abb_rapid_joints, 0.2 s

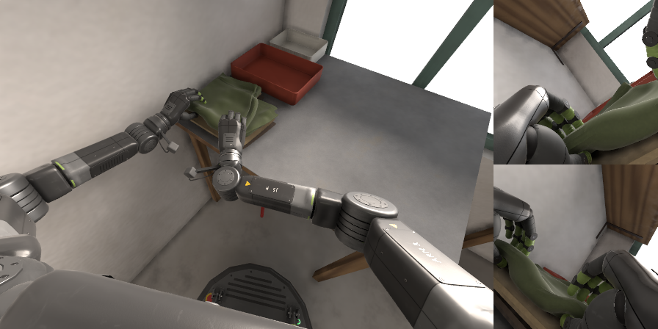R joints 54 -5 -91 76 -44 -72 98, 545 177 62, 80 16 -57, 56 11 82, 24, tips 14 26 124, 21 65 125, 4 65 125, -12 66 122, -28 67 109. L joints 40 57 -57 82 49 21 14, 618 296 62, 73 -36 -57, -52 25 -82, 25, tips 13 -25 125, 21 -65 125, 4 -65 125, -13 -65 122, -28 -67 109. Torso joints 249. Base. Head 12 52. Camera 104 19 545, 54 13 -83, 21 -98 -1
T_ROB_R: MoveAbsJ [54.4,-4.5,-90.7,76.0,-44.0,-72.5,97.9], vmax, fine, tool0;
T_ROB_R: g_MoveTo 23.6;
T_ROB_R: Set_thumb [14.1,26.3,123.8];
T_ROB_R: Set_index [20.8,64.6,125.1];
T_ROB_R: Set_middle [3.7,65.2,125.0];
T_ROB_R: Set_ring [-12.5,65.8,121.9];
T_ROB_R: Set_little [-27.6,67.4,109.4];
T_ROB_L: MoveAbsJ [39.8,56.6,-56.7,81.7,49.4,21.1,14.3], vmax, fine, tool0;
T_ROB_L: g_MoveTo 25.0;
T_ROB_L: Set_thumb [13.3,-24.8,124.5];
T_ROB_L: Set_index [20.7,-64.6,125.3];
T_ROB_L: Set_middle [3.7,-65.0,125.3];
T_ROB_L: Set_ring [-12.6,-65.3,121.6];
T_ROB_L: Set_little [-27.7,-67.1,109.1];
Set_torso [249.3];
Set_base [0.0,0.0,0.0];
Set_head [12.0,52.0];

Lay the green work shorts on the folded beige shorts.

T_ROB_R: MoveAbsJ [54.1,-5.1,-90.7,76.7,-44.0,-73.4,96.9], vmax, fine, tool0;
T_ROB_R: g_MoveTo 29.7;
T_ROB_R: Set_thumb [15.1,23.4,123.8];
T_ROB_R: Set_index [20.8,69.6,125.1];
T_ROB_R: Set_middle [3.7,70.2,125.0];
T_ROB_R: Set_ring [-12.5,70.8,121.9];
T_ROB_R: Set_little [-27.7,72.4,109.4];
T_ROB_L: MoveAbsJ [38.7,57.7,-55.9,83.1,50.0,20.9,13.8], vmax, fine, tool0;
T_ROB_L: g_MoveTo 35.1;
T_ROB_L: Set_thumb [13.3,-17.8,123.5];
T_ROB_L: Set_index [20.7,-69.6,125.3];
T_ROB_L: Set_middle [3.7,-70.0,125.3];
T_ROB_L: Set_ring [-12.6,-70.3,121.6];
T_ROB_L: Set_little [-27.7,-72.1,109.1];
Set_base [0.1,-0.1,0.0];
